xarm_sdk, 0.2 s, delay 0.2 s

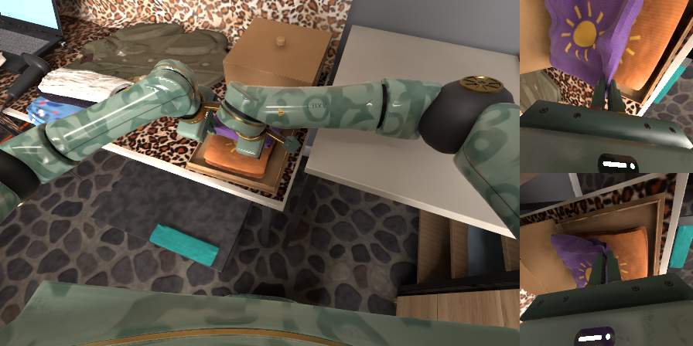R 517 35 99, 39 -9 -91, -89 21 -40, 5. L 552 164 99, 39 -10 -91, -89 21 -40, 7. Base. Head 5 60. Camera 165 6 559, 50 4 -87, 9 -100 0
right.set_servo_cartesian([516.9, 34.5, 99.4, -156.2, 0.4, -103.3])
right.set_gripper_position(42)
left.set_servo_cartesian([551.8, 163.7, 98.5, -156.2, -0.2, -103.3])
left.set_gripper_position(52)
base.move(0.0, 0.0, 0.0)
head.move(5.1, 60.1)

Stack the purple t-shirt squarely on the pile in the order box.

right.set_servo_cartesian([499.9, 38.7, 86.7, -154.9, 0.3, -103.2])
right.set_gripper_position(24)
left.set_servo_cartesian([534.0, 168.2, 85.3, -155.1, -0.1, -103.3])
left.set_gripper_position(34)
base.move(0.1, -0.1, 0.0)
head.move(5.2, 60.1)
